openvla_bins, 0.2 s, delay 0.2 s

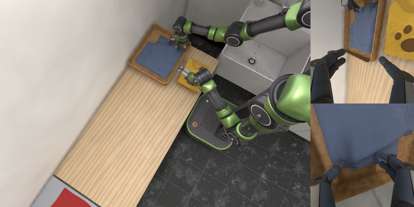R 149 -425 1464, -29 12 95, -82 -54 -18, 80, tips 0 -49 146, 12 48 147, -12 48 147. L 173 -187 1261, -52 -38 77, 58 50 64, 80, tips 0 49 146, 12 -48 147, -12 -48 147. Base. Camera 1373, 0 -24 -97

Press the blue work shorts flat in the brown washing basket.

128 129 128 128 128 128 161 128 128 128 128 128 128 128 128 128 128 128 128 128 128 128 161 128 128 128 128 128 128 128 128 128 128 128 128
